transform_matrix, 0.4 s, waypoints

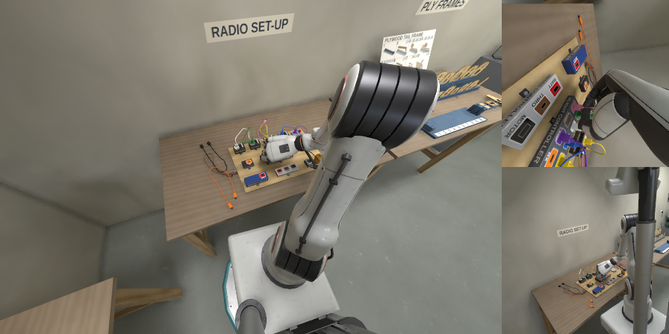R 529 -91 58, 67 6 -74, -10 100 -1, 0, tips 24 56 155, 26 77 157, 10 64 90, -14 61 80, -31 59 73. Base. Camera 12 138 715, 57 -14 -81, -25 -97 0
matrix: -0.740 -0.100 0.665 0.529 -0.078 0.995 0.063 -0.091 -0.668 -0.005 -0.744 0.058; gripper: 0.000; thumb: 0.024 0.056 0.155; index: 0.026 0.077 0.157; middle: 0.010 0.064 0.090; ring: -0.014 0.061 0.080; little: -0.031 0.059 0.073
base: 0.000 0.000 0.000

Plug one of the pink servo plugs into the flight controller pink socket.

matrix: -0.740 -0.101 0.666 0.521 -0.079 0.995 0.063 -0.091 -0.668 -0.006 -0.744 0.062; gripper: 0.009; thumb: 0.025 0.045 0.156; index: 0.025 0.088 0.156; middle: 0.009 0.062 0.104; ring: -0.014 0.057 0.092; little: -0.030 0.056 0.084
